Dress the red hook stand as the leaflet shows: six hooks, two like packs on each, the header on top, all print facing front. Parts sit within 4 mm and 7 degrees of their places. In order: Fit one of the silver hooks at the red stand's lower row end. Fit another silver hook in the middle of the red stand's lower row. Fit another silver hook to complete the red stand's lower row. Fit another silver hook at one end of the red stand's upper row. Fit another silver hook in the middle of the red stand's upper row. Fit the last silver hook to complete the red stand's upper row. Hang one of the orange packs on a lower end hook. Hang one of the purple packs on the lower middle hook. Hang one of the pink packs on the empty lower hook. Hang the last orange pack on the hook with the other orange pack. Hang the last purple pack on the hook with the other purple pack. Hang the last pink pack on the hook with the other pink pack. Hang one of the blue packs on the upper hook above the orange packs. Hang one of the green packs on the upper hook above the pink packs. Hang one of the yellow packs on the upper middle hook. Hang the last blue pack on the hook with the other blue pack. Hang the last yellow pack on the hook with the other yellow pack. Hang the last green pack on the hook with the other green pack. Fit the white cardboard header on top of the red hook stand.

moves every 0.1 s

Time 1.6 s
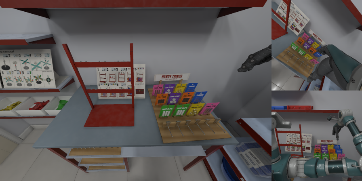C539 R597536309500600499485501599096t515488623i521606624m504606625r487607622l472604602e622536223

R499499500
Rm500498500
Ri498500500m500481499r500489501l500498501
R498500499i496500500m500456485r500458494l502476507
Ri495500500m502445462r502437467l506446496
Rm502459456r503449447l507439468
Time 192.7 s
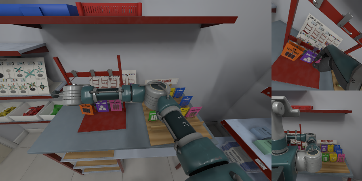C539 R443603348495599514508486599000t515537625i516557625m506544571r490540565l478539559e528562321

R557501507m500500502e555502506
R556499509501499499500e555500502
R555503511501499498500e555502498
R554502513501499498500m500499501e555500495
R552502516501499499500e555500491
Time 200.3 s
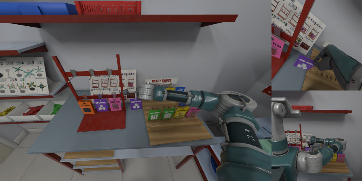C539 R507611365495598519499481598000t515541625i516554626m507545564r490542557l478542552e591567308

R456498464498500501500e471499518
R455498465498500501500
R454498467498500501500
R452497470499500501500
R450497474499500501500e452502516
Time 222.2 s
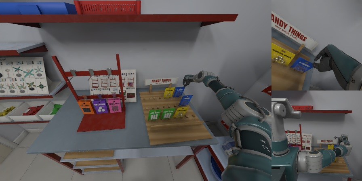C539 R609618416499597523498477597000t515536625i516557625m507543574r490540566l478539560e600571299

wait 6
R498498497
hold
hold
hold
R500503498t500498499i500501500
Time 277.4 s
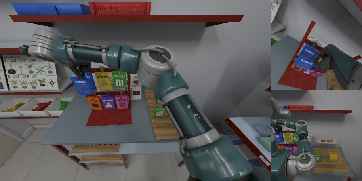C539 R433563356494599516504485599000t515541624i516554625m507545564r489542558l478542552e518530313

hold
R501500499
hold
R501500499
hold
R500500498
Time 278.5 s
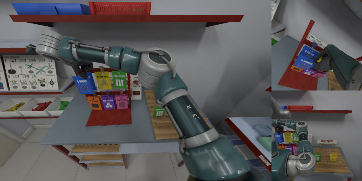C539 R433564361492599514505487599000t515541624i516554625m507545564r489542558l478542552e518532314

R499500515
R499501516
R499502515
R499502511
R499501505
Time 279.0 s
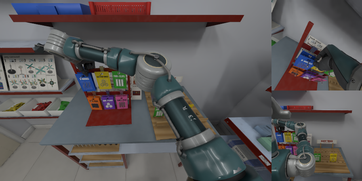C539 R432565368492599513505487599000t515541624i516554625m507545564r489542558l478542552e516534314

R500500501
hold
hold
hold
hold
R500498498
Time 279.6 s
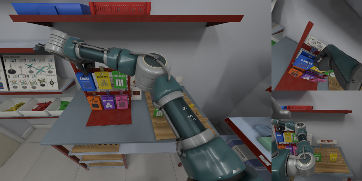C539 R432565369492599514505487599000t515541624i516554625m507545564r489542558l478542552e516534314

R500497498
R500498498501500499500
R500499497502499499500
hold
hold
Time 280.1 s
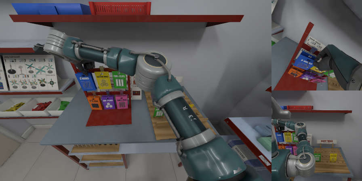C539 R432564368493599515504485599000t515541624i516554625m507545564r489542558l478542552e516533314

hold
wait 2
R500499499t501504499i501497499
Rt499500500i500499500
R500498498t500499500i500501500
R500497498t500498500i499502500
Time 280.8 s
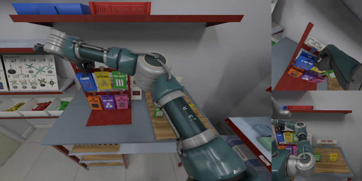C539 R432564368493599515504485599000t514540625i516555626m507545564r489542558l478542552e516533314

R500495498t501498500i500502500
R501493499i500502500
R501490499t500498500m500500502r500499501l500499501
R500488497m500498504r500500503l500498504
R500488490m500498505r500500504l500500503
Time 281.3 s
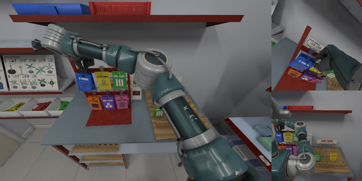C539 R432560368493599515504485599000t515537625i516557626m507544566r490542559l478540553e515532313

R503491482m500498504r500499503l500500503e505492499
R513494470m500499504r500500502l500500503e518491503
R525498462m500500502r500500502l501500502e531491506
R540502466m500500502r500500502l501500502e544494509
R552507475m500501502r500500502
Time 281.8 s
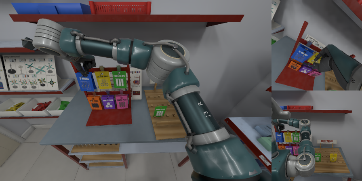C539 R442558354493598516504484599000t515537625i516557626m507542571r490541563l478540558e528527315

R559511484499500499500r500500502
R560514489l500499501
R559515493m499501502r500499501e558509501
R558516494500500498500
R558517497r500499501
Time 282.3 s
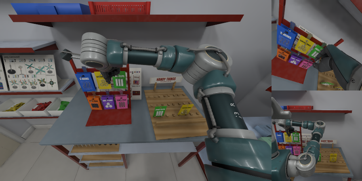C539 R472565349494598517503484599000t515537625i516557626m506543574r490541565l478539559e558531316

R558518499501500498500
R557518502e557517485
R557518504501499499500e556516479
R556519505501499498500
R556519505
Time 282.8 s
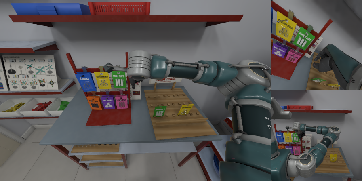C539 R503574351495598518502482598000t515537625i516557626m506544575r490540566l478539559e587540307

R556519505501500498500
R556519505
R556519505501499499500e544518458
R556520506501499499500
R556519506502500499500
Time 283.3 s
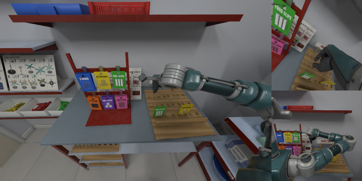C539 R532584355497598520500480598000t515537625i516557626m506544575r490540566l478539559e611550288

R556520506502500498500
R556519506
R556519506
R556519506501500499500
R556519505
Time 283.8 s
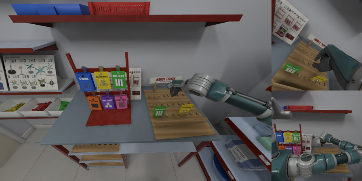C539 R562595359499598521500479598000t515537625i516557626m506544575r490540566l478539559e623558266

R556520505
R556520505501500500500
R556521505
R554522504
R547526503
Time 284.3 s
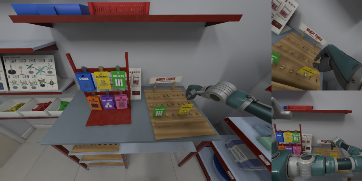C539 R591606362499598522499478598000t515537624i516557626m506544575r490540566l478539559e626560251

R538529502501500499500
R522525500
R508519499
R499509499
R498503499
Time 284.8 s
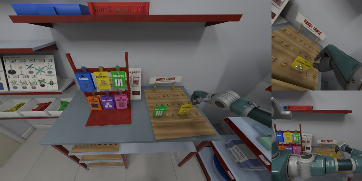C539 R602618363500597523499477597000t515537624i516557626m506544575r490540566l478539559e626560249

hold
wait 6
R498498499
hold
hold
hold
